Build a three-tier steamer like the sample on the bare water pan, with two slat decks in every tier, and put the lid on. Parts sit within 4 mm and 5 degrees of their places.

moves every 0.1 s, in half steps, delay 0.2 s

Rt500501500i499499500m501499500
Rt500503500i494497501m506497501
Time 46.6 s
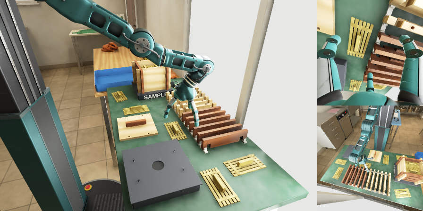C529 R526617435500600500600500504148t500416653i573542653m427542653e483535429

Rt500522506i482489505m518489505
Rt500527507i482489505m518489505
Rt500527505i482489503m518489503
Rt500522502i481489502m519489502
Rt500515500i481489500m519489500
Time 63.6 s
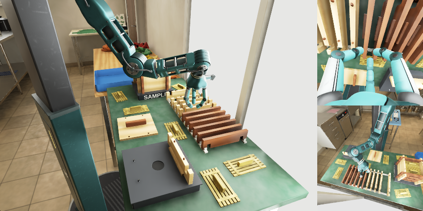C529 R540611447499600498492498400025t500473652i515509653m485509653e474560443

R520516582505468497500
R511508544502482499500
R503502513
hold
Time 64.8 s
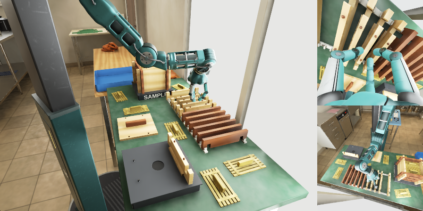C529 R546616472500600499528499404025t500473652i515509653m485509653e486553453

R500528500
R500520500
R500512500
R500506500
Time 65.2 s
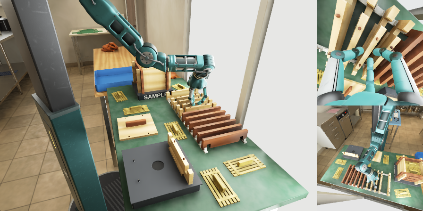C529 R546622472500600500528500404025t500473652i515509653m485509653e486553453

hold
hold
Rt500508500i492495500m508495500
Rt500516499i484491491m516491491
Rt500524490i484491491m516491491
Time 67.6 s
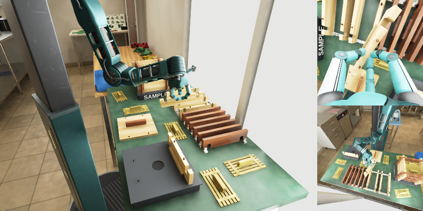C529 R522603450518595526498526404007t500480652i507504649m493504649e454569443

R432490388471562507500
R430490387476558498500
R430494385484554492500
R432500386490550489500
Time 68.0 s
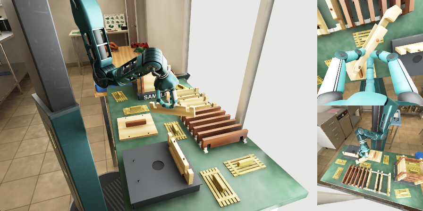C529 R507601426516599498451506413007t500480652i507504649m493504649e442571445

R435506382500548494500
R437514381510546502500
R442522378517544513500
R443528376518542517500
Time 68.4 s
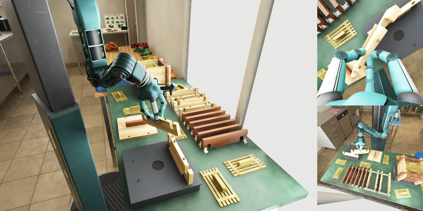C529 R493601401518598489424507436007t500480652i507504649m493504649e435572447

R442530378514540518500
R446532389508534517500
R457532411505526514500
R469528436502518509500
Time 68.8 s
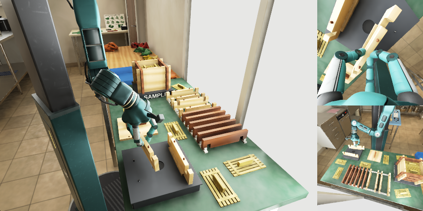C529 R480607375505600498407504462007t500480652i507504649m493504649e439570431

R483516469
R496504491
hold
hold
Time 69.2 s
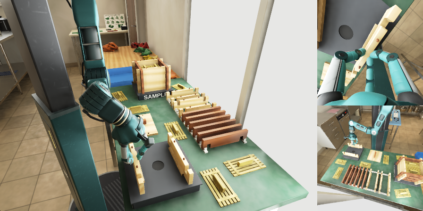C529 R475612364500600500404500472007t500480652i507504649m493504649e440567422

hold
R500504500
R500508500
R500510500500502500500
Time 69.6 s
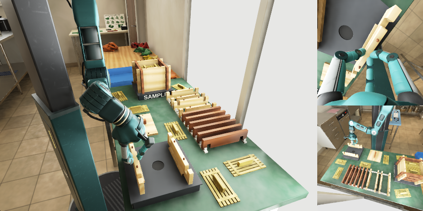C529 R475612364500600500404500472007t500480652i507504649m493504649e440567422

R500512500
R500512500
R500512500
R500508500
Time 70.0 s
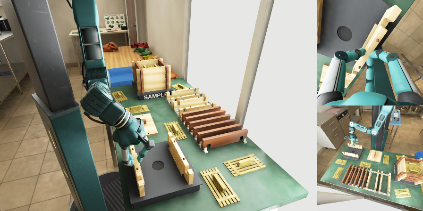C529 R475615364500600500404500473007t500480652i507504649m493504649e440567422

hold
R500502500
hold
Rt500508495i503502499m498501499
Rt500488499i507504499m493504499
Rt500487499i507504499m493504499
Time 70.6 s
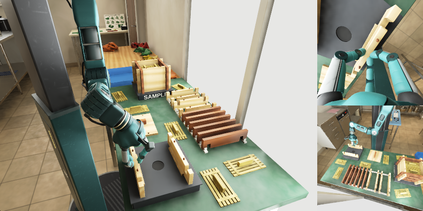C529 R475616364500600500404500473007t500480652i507504649m493504649e439567422

Rt500485500i507504499m492504499
Rt500497501i508505502m492505502
Rt500504501i504502503m496502503
Rt500507501i500500503m500500503
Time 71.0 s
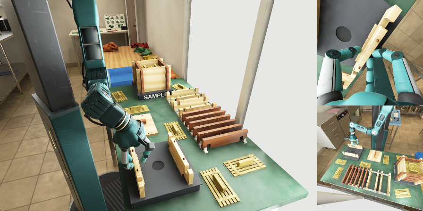C529 R475616364500600500404500473028t500465651i514508647m486508648e439567423

Rt500505501i498499503m502499503
hold
hold
hold
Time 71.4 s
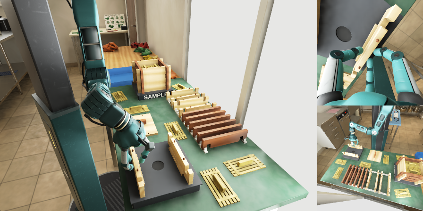C529 R475616364500600500404500473027t500472652i516509652m484509652e439567423

hold
R500480500
R503460503500498500500
R527452517500488500500
R553454534500478502500
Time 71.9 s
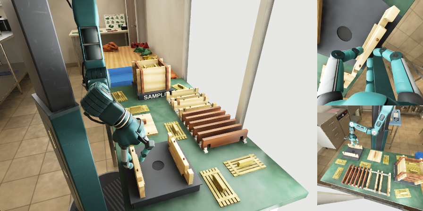C529 R475613364500600499404500473026t500472652i516509652m484509652e440567422

R575466554500468502500
R587482572502462500500
R592496583502456500500
R591504587500454498500
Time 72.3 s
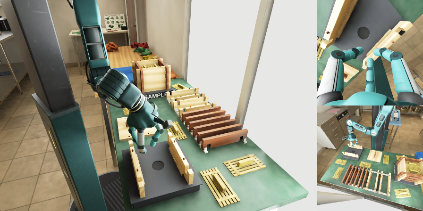C529 R487605373499600499410499455026t500472652i516509652m484509652e444566422

R590510591500450498500
R588514591502448499500
R588516591502446499500
R588518591500444498500
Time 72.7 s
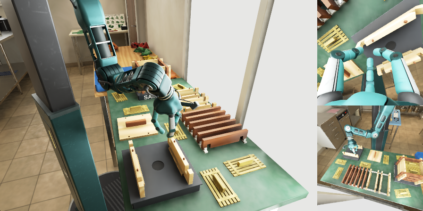C529 R507606393500600499432499427026t500472652i516509652m484509652e452566427

R588518591500444498500
R588518591501442496500
R586518592501442494500
R586516592501444494500
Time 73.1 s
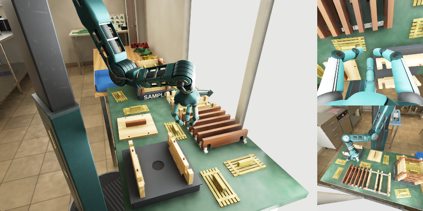C529 R524609410500600499463499407026t500472652i516509652m484509652e463563430

R584516590502448492500
R580516584503454488500
R566514573503460488500
R552512557501468488500
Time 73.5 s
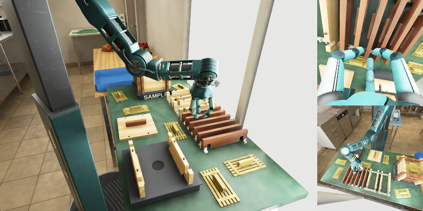C529 R545614432505600501509500400026t500472652i516509652m484509652e479555434

R529506532500482492500
R508500510501494496500
hold
R499500498
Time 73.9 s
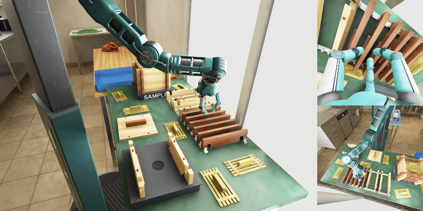C529 R555616443511599502528499404026t500472652i516509652m484509652e490548438

R500500498
hold
hold
hold
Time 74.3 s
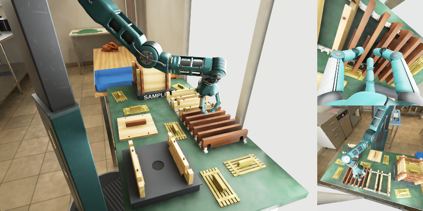C529 R555616442511599503528500404026t500472652i516509652m484509652e489548438

R500514500
R500526500
R500530500
R500528500
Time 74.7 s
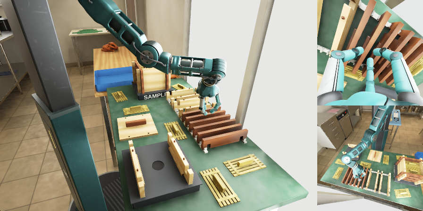C529 R555618442511599503528500404026t500472652i516509652m484509652e490548438

R500522500
R500512500
R500504500
hold
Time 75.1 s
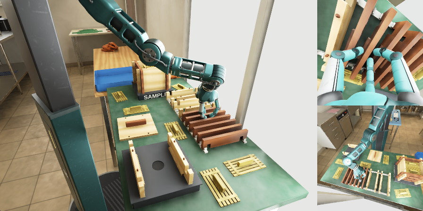C529 R555623442511599503528500404026t500472652i516509652m484509652e492546438

hold
Rt500511502i486492494m514492494
Rt500521493i484491491m516491491
Rt500528484i485491491m515491491
Rt500529482i485492489m515491489
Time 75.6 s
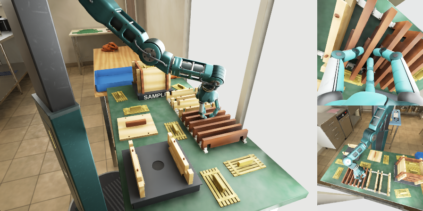C529 R555623442511599503528500404021t500474653i513508652m487508652e492545438

Rt500528484
hold
R500500500i486492489
hold
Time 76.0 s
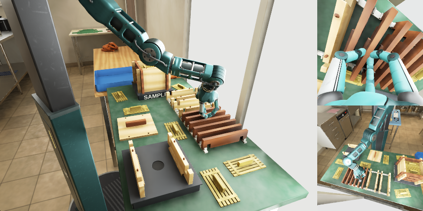C529 R555623442511599503528500404008t500479652i507504648m493504648e492545438

hold
R500478500
R501454502496500499500
R503432511474494497500
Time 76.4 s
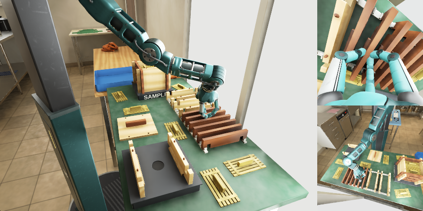C529 R555624442511599503528500404008t500479652i507504648m493504648e492545438

R507420520451486498500
R521410505440476483500
R537406474440460462500
R526444432447442458500
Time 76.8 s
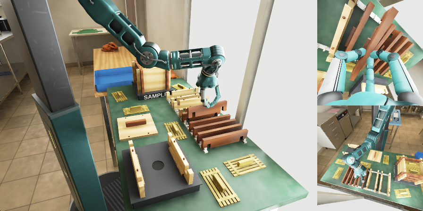C529 R557608444515597480535476409008t500479652i507504648m493504648e488550444

R500498395455428468500
R474524376456420485500
R455516375455418499500
R443500384451418512500
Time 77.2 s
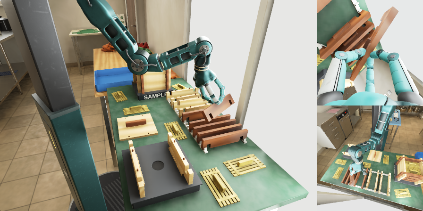C529 R561598430550578463553439441008t500479652i507504648m493504648e478558447

R432484394450422525500
R422474402452426535500
R414470408454428544500
R411466413460430552500
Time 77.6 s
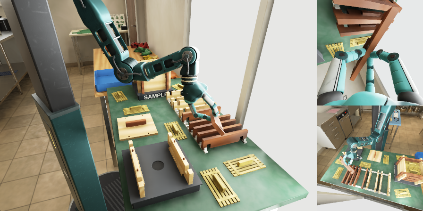C529 R548598402564573475576437513008t500479652i507504648m493504648e466564440

R410464417469432558500
R412458418476432560500
R415454419484430562500
R421470414489428559500
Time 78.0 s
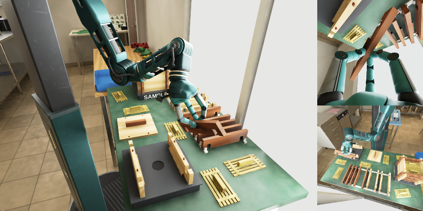C529 R530592386547586483574471561008t500479652i507504648m493504648e463564435

R429494408492422554500
R439526408496418548500
R449554417501416544500
R458568438506426533500
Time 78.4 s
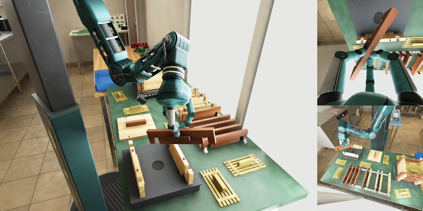C529 R510587365510599493527504596007t500479652i507504648m493504648e465561425

R467570461507438522500
R480550482505460514500
R493522494
R500504500
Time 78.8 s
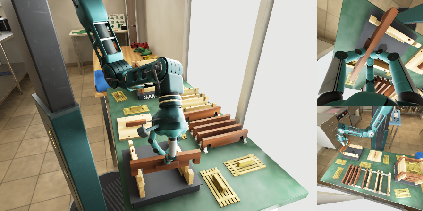C529 R501599354490599497480501598008t500479652i507504648m493504648e461561420

hold
hold
R500506500499500498500
R500514502499500496500
